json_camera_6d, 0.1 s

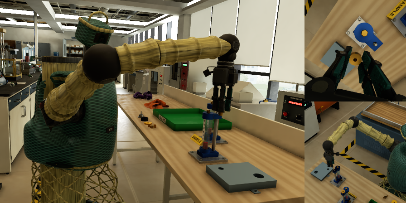R 269 19 970, -5 99 16, 75 -7 66, 27. Base. Camera 1216, 5 -99 -16
{"arm": {"position": [0.269, 0.019, 0.970], "rotation": [-0.662, -0.154, 0.734, 0.748, -0.069, 0.660], "gripper": 0.027}, "base": [0.000, 0.000, 0.000]}

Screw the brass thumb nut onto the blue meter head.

{"arm": {"position": [0.270, -0.009, 0.995], "rotation": [-0.777, -0.141, 0.613, 0.627, -0.094, 0.773], "gripper": 0.017}, "base": [0.000, 0.000, 0.000]}
